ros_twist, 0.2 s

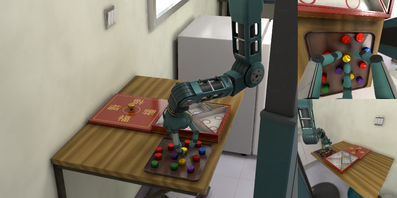R 194 138 32, -15 -17 -97, -97 21 11, 35, tips 0 -26 152, 23 13 152, -22 13 152. Base. Camera -495 1176 820, 57 -70 -43, -79 -61 -4

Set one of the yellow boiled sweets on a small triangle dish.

twist: {linear: {x: 0.001, y: 0.001, z: -0.025}, angular: {x: 0.00, y: 0.00, z: 0.00}}
gripper: {position: 0.035}
thumb: {thumb_x: 0.000, thumb_y: 0.000, thumb_z: 0.000}
index: {index_x: 0.000, index_y: 0.000, index_z: 0.000}
middle: {middle_x: 0.000, middle_y: 0.000, middle_z: 0.000}
cmd_vel: {linear: {x: 0.000, y: 0.000}, angular: {z: 0.00}}
